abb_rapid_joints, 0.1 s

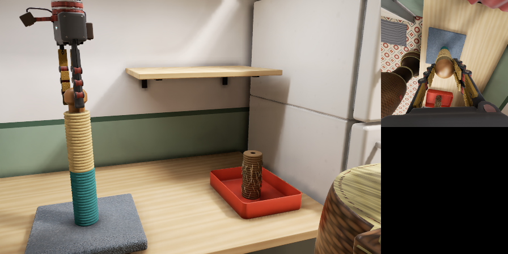R joints -43 30 18 64 0 67 123, 548 488 341, 0 0 -100, 98 17 0, 47. Torso joints 317. Camera -212 513 445, 90 -36 -24, -38 -93 0
MoveAbsJ [-43.3,29.7,18.4,64.1,-0.2,67.4,123.3], vmax, fine, tool0;
g_MoveTo 47.1;
Set_torso [317.3];

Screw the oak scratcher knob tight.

MoveAbsJ [-43.3,30.4,18.1,63.3,-0.3,68.5,151.8], vmax, fine, tool0;
g_MoveTo 58.2;
